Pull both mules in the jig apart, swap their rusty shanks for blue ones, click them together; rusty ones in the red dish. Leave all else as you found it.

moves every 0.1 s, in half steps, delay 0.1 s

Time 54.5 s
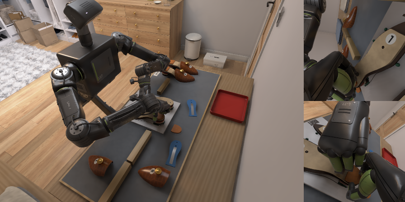C544 R498681400500600499545501589031t516515607i516579608m506544574r490541566l479540560e423640346 L489677408552581474545500589000t521456580i518455624m506456574r490460566l478461560e504662506

L498526504
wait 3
Ri501495499
Li499496501
Rt500501500i500499500
R500500500t500508499i500495499m500500499r500500499l500500499
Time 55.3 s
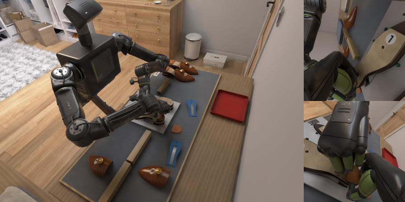C544 R498681400500600499545501589030t516515607i516577608m506544574r490541566l479540560e424640346 L489677408553580473545501589000t521456580i518455623m506456574r490460566l478461560e504663506

Rt500505500i500498500m500500497r500500498l500500498
Rt501505499i501496499
Rr500500498l500500498
Li499495502
Rt500504499i500497499 Li499494502
Li499493502
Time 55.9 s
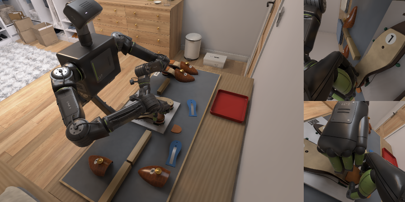C544 R498681400500600499545501589028t516517607i516577607m506544571r490540563l479540557e423640346 L489677408553580473545501589000t521456580i518455623m506456574r490460566l478461560e504663506

R500500502 Li499492502
R500498502
R500496502
Li499491503
R500496502
hold
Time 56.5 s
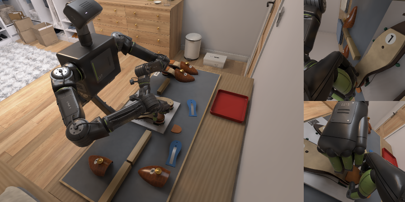C544 R498680400500600499545501589028t516517607i516577607m506544571r490540563l479540557e423640346 L489677408553580473545501589000t521456580i518455624m506456574r490460566l478461560e504663506

Rt501505499i501496500m500500499r500500499l500500499 Li498489503
R500496502t501507498i501494499m500500498
Rt501508498i501493499 Li498489503
Rt501509497i501492498r500501499 Li498488503
R500496502t501510497m500500499l500500499 L500526502
Ri501491498
R500494502t501511496i501490497m500500499r499500499
Li498487503
Rt501512496i502489497m500500499r500500499l501501499
hold
